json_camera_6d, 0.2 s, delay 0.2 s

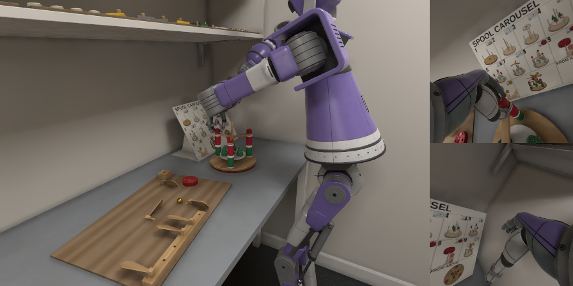R 119 -266 1382, -1 72 69, -13 -69 71, 96, tips 15 -12 123, 21 106 124, 4 106 125, -13 107 122. L 12 -66 1229, 6 93 35, 95 6 -31, 25, tips 15 -27 124, 24 -67 125, 6 -67 125, -10 -40 66. Base. Camera 501, -4 -94 -33
{"right": {"position": [0.119, -0.266, 1.382], "rotation": [-0.992, 0.080, -0.101, -0.128, -0.690, 0.712], "gripper": 0.096, "thumb": [0.015, -0.012, 0.123], "index": [0.021, 0.106, 0.124], "middle": [0.004, 0.106, 0.125], "ring": [-0.013, 0.107, 0.122]}, "left": {"position": [0.012, -0.066, 1.229], "rotation": [0.306, -0.353, 0.884, 0.950, 0.057, -0.306], "gripper": 0.025, "thumb": [0.015, -0.027, 0.124], "index": [0.024, -0.067, 0.125], "middle": [0.006, -0.067, 0.125], "ring": [-0.010, -0.040, 0.066]}, "base": [0.000, 0.000, 0.000]}

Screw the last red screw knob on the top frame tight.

{"right": {"position": [0.119, -0.266, 1.382], "rotation": [-0.992, 0.080, -0.101, -0.128, -0.690, 0.712], "gripper": 0.096, "thumb": [0.015, -0.012, 0.123], "index": [0.021, 0.106, 0.124], "middle": [0.004, 0.106, 0.125], "ring": [-0.013, 0.107, 0.122]}, "left": {"position": [0.012, -0.065, 1.229], "rotation": [0.775, -0.262, 0.575, 0.630, 0.241, -0.738], "gripper": 0.005, "thumb": [0.017, -0.053, 0.115], "index": [0.022, -0.052, 0.121], "middle": [0.005, -0.053, 0.120], "ring": [-0.010, -0.040, 0.064]}, "base": [0.000, 0.000, 0.000]}
